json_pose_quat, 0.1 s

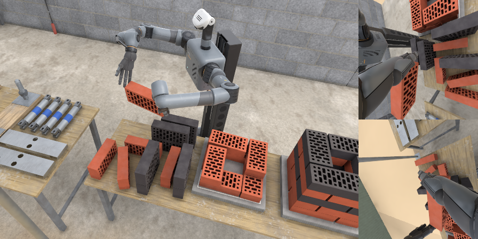R 575 152 638, 12 99 -3, 32 -7 -94, 27, tips 58 103 74, 33 142 97, 6 150 106, -23 153 85. L 494 370 536, 57 -34 -74, 82 28 50, 28, tips 58 -103 74, 33 -142 96, 6 -153 101, -22 -145 96. Base. Camera 685 1297 1455, -24 -65 -72, -95 31 5
{"right": {"position": [0.575, 0.152, 0.638], "rotation": [0.678, -0.714, -0.076, -0.158], "gripper": 0.027, "thumb": [0.058, 0.103, 0.074], "index": [0.033, 0.142, 0.097], "middle": [0.006, 0.150, 0.106], "ring": [-0.023, 0.153, 0.085]}, "left": {"position": [0.494, 0.370, 0.536], "rotation": [0.354, 0.596, 0.719, 0.055], "gripper": 0.028, "thumb": [0.058, -0.103, 0.074], "index": [0.033, -0.142, 0.096], "middle": [0.006, -0.153, 0.101], "ring": [-0.022, -0.145, 0.096]}, "base": [0.000, 0.000, 0.000]}

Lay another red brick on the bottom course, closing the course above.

{"right": {"position": [0.562, 0.166, 0.649], "rotation": [0.711, -0.688, -0.039, -0.140], "gripper": 0.025, "index": [0.033, 0.143, 0.096], "middle": [0.006, 0.151, 0.104], "ring": [-0.019, 0.119, 0.117]}, "left": {"position": [0.499, 0.362, 0.544], "rotation": [0.361, 0.550, 0.751, 0.058], "index": [0.033, -0.142, 0.097], "middle": [0.006, -0.153, 0.102], "ring": [-0.019, -0.123, 0.114]}, "base": [0.000, 0.000, -0.010]}
